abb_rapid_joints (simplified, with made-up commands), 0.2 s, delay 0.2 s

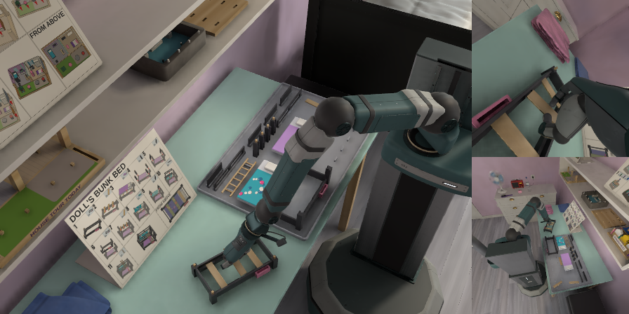R joints 39 67 92 -15 -23, 528 -373 49, -13 -20 -97, 94 -34 -6, 9, tips 18 30 107, 18 62 108, 7 45 63. Torso joints 757. Base. Camera 1251 91 1508, -56 -35 -75, -52 85 -1
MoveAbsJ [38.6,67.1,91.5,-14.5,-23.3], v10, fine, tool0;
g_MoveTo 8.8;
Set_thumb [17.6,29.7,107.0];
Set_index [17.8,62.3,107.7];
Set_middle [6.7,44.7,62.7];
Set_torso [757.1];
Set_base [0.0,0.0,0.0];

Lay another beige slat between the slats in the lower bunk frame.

MoveAbsJ [38.4,67.3,91.4,-14.7,-23.1], v10, fine, tool0;
g_MoveTo 0.0;
Set_thumb [17.1,33.8,104.7];
Set_index [18.9,55.5,104.7];
Set_middle [6.7,44.8,62.6];
